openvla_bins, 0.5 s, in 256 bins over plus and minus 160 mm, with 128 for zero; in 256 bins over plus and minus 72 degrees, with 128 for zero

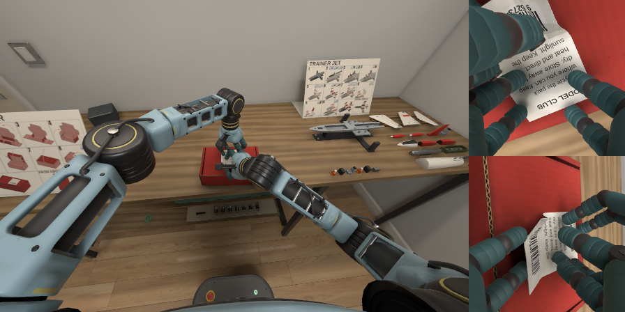R -10 25 575, -36 -6 93, 3 -100 -6, 26, tips 18 -25 131, 19 17 130, -19 17 131, -19 -23 130. L -13 -17 635, 0 66 75, -91 -30 27, 35, tips 19 26 131, 19 -26 131, -19 -27 131, -19 25 131. Base. Head -4 48. Camera 1366, 0 -67 -74

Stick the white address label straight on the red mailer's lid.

129 132 122 128 128 128 0 128 144 123 128 110 120 128 109 119 128 149 118 128 128 128 128 128 128 87 128 128 128 128 128 128 128 129 128 128 129 128 128 128 128 128 128
